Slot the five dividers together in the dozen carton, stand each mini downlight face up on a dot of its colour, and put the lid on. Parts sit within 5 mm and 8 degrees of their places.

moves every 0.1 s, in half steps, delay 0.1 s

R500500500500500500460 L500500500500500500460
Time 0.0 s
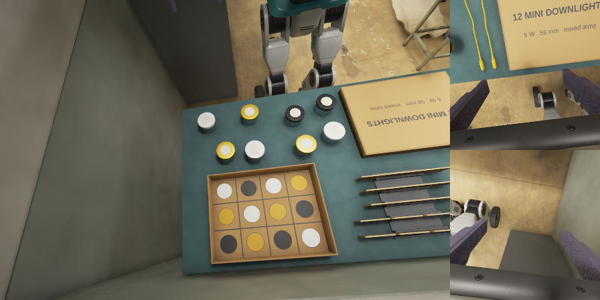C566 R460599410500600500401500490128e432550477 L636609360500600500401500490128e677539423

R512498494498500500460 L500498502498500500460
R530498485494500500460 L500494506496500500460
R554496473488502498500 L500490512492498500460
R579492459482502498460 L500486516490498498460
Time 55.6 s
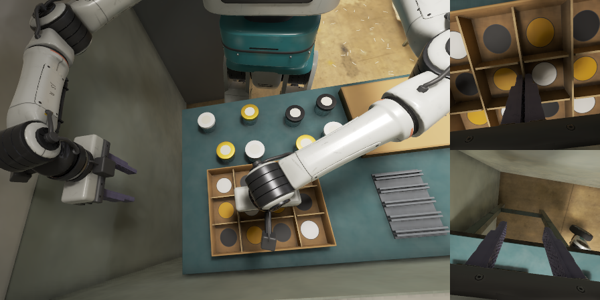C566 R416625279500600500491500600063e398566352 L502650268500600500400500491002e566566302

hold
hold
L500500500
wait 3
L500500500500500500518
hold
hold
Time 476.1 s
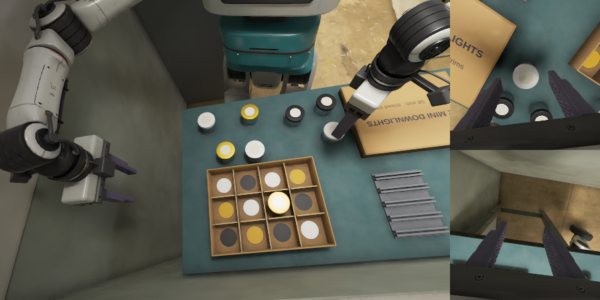C566 R416625279500600500491500600063e398566352 L559627316500600500430500429080e631549333

L528412474
L524426476
L518446482
L512464488
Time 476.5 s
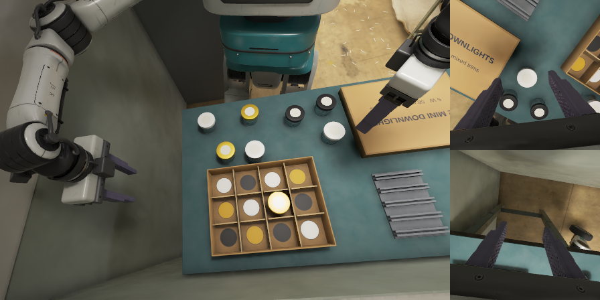C566 R416625279500600500491500600063e398566352 L565609310499600500430500429080e634546339

L506482494
hold
L500500500
hold
L498502502
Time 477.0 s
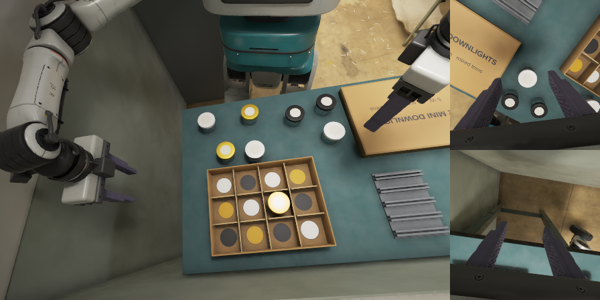C566 R416625279500600500491500600063e398566352 L566606309500600500430500429080e634545340

L494514506
L488532512
L480554518
L472570526498500500500e488504482
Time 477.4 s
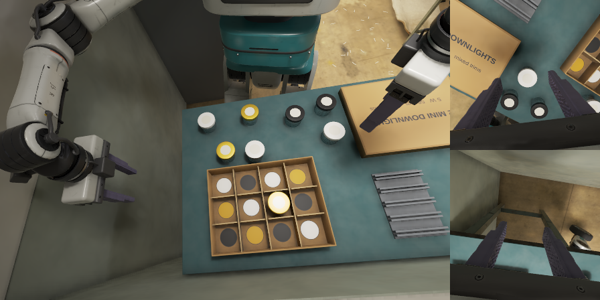C566 R416625279500600500491500600063e398566352 L564609311500600500430500429080e634546339

L469584531e480502474
L467592533e477506466
L472586528e475512464
L480574520e481516470
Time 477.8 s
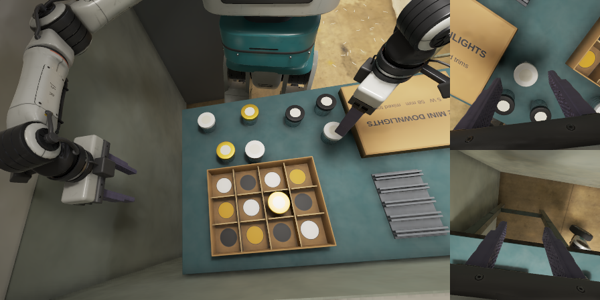C566 R416625279500600500491500600063e398566352 L558627317501600499430500429080e630547333

L490556510
L496538504
L498520502
L498506500500502500500e504508498
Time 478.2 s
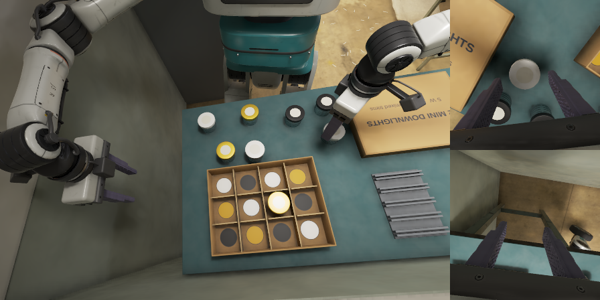C566 R416625279500600500491500600063e398566351 L555640320500600500430500429080e626550327

hold
hold
hold
hold
L504484496
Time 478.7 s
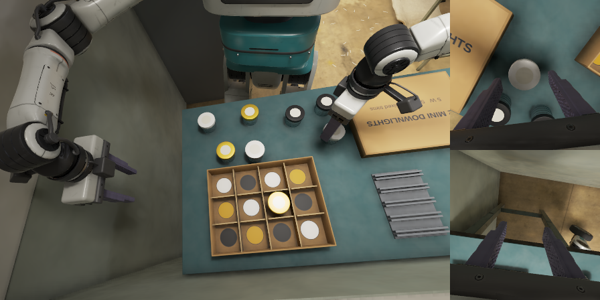C566 R416625279500600500491500600063e398566352 L555641320500600500429500429080e626551327

L510468490
L518448484
L522430480
L526414474
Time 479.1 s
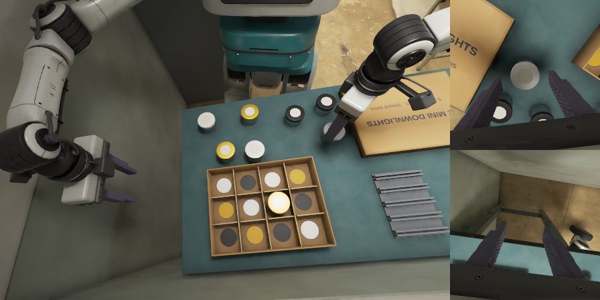C566 R416625279500600500491500600063e398566352 L557634318500600499429500429080e629550331

L529406469
L528412474e512482526
L524424478e506480518
L518444484
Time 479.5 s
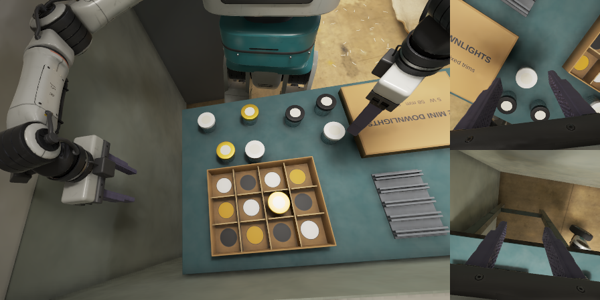C566 R416625279500600500491500600063e398566352 L563615312500600499429499429080e634547338

L512464490
L506484494
hold
hold
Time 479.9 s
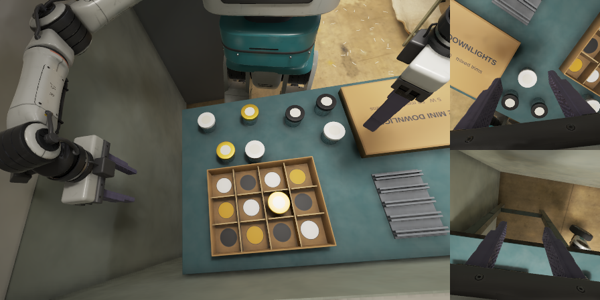C566 R416625279500600500491500600063e398566352 L566606309500600500429500429080e634546339

L500500500
hold
L496508502
L490522508
L484542516
